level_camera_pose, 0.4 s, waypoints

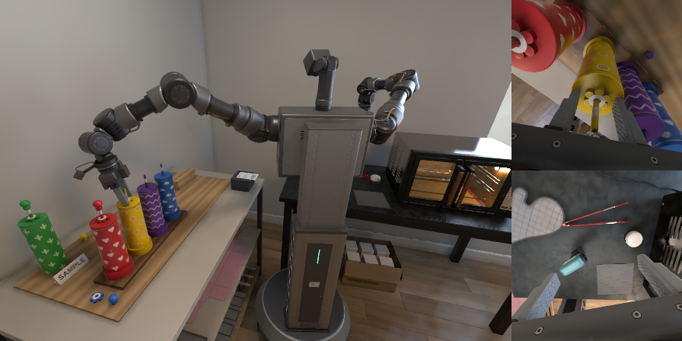R 676 418 1488, 0 100 0, 100 0 -3, 110. L -452 437 705, 20 98 6, -29 0 96, 47. Base. Camera 1532, 0 43 90, 100 0 0
R669604622500600500600500497110 L387609426520598506471500596047 B500500500

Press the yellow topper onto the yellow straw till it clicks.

L387604426
